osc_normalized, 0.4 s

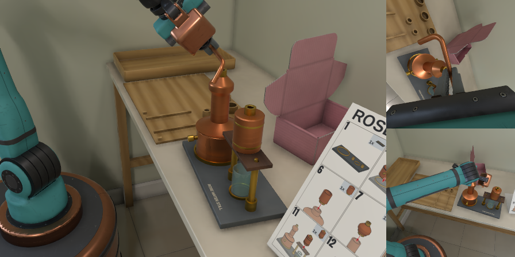R 546 -245 291, 70 9 -71, 71 -3 70, 9. Camera 324 -1004 531, 21 84 -49, 97 -23 2

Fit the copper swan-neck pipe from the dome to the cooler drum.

[0.094, -0.306, 0.087, 0.027, -0.444, -0.021, 1.00]
